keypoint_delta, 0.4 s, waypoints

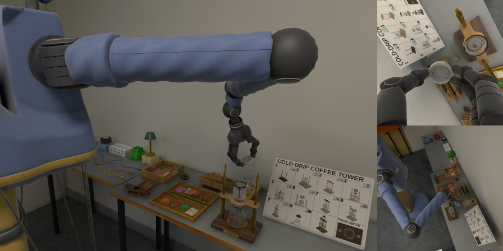R 275 420 1063, 35 90 25, -86 42 -29, 48, tips 0 -36 176, 15 35 178, -15 35 178. Base. Camera 735, 1 25 97, 100 -2 0

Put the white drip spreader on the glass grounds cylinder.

R506510432428539481453500470t500510498i500492498m500492498 B500501500
